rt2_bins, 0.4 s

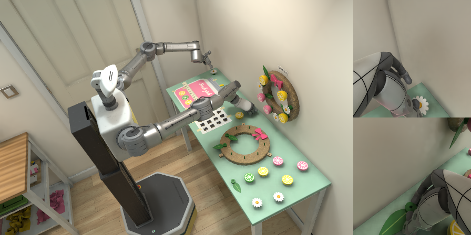R 835 -15 0, 38 18 -91, 42 -91 0, 7, tips 17 34 121, 18 69 123, 7 47 77, -11 44 69. L 815 482 90, 46 -11 -88, -24 -97 0, 21, tips 15 -24 122, 17 -77 123, 7 -47 80, -11 -43 71. Base. Camera 155 -1113 1301, 13 71 -70, 90 -37 -21

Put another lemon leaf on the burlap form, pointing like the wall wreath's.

0 120 117 145 128 129 103 255 128 127 129 128 131 130 128 128 126 128 128 125 128 128 128 128 128 128 203 128 128 128 128 128 128 128 128 128 128 128 128 128 128 128
